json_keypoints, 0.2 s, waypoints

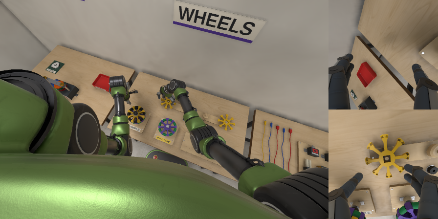R 536 131 100, 0 0 -100, -14 -99 0, 92, tips 0 -55 145, 12 54 146, -12 54 146. L 488 405 147, 51 23 -83, -75 -34 -56, 126, tips 0 75 145, 12 -74 147, -12 -74 147. Base. Camera 91 18 963, 39 11 -92, 27 -96 0
{"right": {"points": [536.1, 131.3, 220.3, 543.7, 186.7, 100.3, 527.8, 75.9, 100.3], "thumb": [0.0, -55.0, 145.4], "index": [11.5, 53.8, 146.4], "middle": [-11.5, 54.1, 146.4]}, "left": {"points": [427.0, 377.0, 245.9, 433.2, 379.9, 105.6, 543.4, 429.6, 187.5], "thumb": [0.0, 75.2, 145.4], "index": [11.5, -74.1, 146.5], "middle": [-11.5, -74.1, 146.5]}, "base": [0.0, 0.0, 0.000]}

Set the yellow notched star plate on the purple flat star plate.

{"right": {"points": [557.3, 137.1, 197.1, 563.2, 192.6, 77.2, 552.2, 81.9, 77.0], "thumb": [0.0, -55.1, 145.3], "index": [11.5, 54.3, 147.1], "middle": [-11.5, 53.7, 146.5]}, "left": {"points": [427.2, 377.1, 245.7, 433.5, 379.9, 105.4, 543.7, 429.7, 187.4]}, "base": [0.1, 0.0, 0.000]}
